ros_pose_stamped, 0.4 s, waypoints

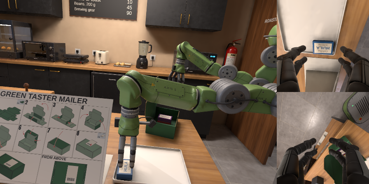R 575 -287 980, 10 7 -99, -73 68 -3, 34, tips 18 -25 146, 18 25 146, -18 25 147, -18 -25 146. L 634 391 863, 0 0 -100, -35 94 0, 92, tips 19 54 146, 18 -54 146, -18 -54 146, -18 54 147. Base. Camera 450 873 1243, 30 -91 -28, -94 -34 8
right_pose: {position: {x: 0.5754, y: -0.2872, z: 0.9799}, orientation: {x: -0.397, y: 0.916, z: 0.013, w: 0.062}}
right_gripper: {position: 0.0339}
right_thumb: {thumb_x: 0.0182, thumb_y: -0.0251, thumb_z: 0.1462}
right_index: {index_x: 0.0184, index_y: 0.0248, index_z: 0.1463}
right_middle: {middle_x: -0.0184, middle_y: 0.0247, middle_z: 0.1466}
right_ring: {ring_x: -0.0184, ring_y: -0.0247, ring_z: 0.1465}
left_pose: {position: {x: 0.6342, y: 0.3913, z: 0.8626}, orientation: {x: -0.176, y: 0.984, z: 0.001, w: 0.002}}
left_gripper: {position: 0.0919}
left_thumb: {thumb_x: 0.0190, thumb_y: 0.0540, thumb_z: 0.1464}
left_index: {index_x: 0.0184, index_y: -0.0539, index_z: 0.1465}
left_middle: {middle_x: -0.0184, middle_y: -0.0539, middle_z: 0.1465}
left_ring: {ring_x: -0.0184, ring_y: 0.0542, ring_z: 0.1466}
base: {forward: 0.0000, left: 0.0000, turn_left: 0.000}

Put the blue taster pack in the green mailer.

right_pose: {position: {x: 0.5754, y: -0.2870, z: 0.9801}, orientation: {x: -0.397, y: 0.916, z: 0.013, w: 0.062}}
right_index: {index_x: 0.0184, index_y: 0.0249, index_z: 0.1462}
right_middle: {middle_x: -0.0184, middle_y: 0.0248, middle_z: 0.1465}
right_ring: {ring_x: -0.0184, ring_y: -0.0245, ring_z: 0.1464}
left_pose: {position: {x: 0.6365, y: 0.3904, z: 0.8239}, orientation: {x: -0.159, y: 0.987, z: 0.000, w: -0.001}}
left_gripper: {position: 0.0923}
left_thumb: {thumb_x: 0.0189, thumb_y: 0.0541, thumb_z: 0.1464}
left_index: {index_x: 0.0184, index_y: -0.0542, index_z: 0.1464}
left_middle: {middle_x: -0.0184, middle_y: -0.0541, middle_z: 0.1464}
left_ring: {ring_x: -0.0184, ring_y: 0.0542, ring_z: 0.1464}
base: {forward: 0.0001, left: 0.0000, turn_left: 0.000}
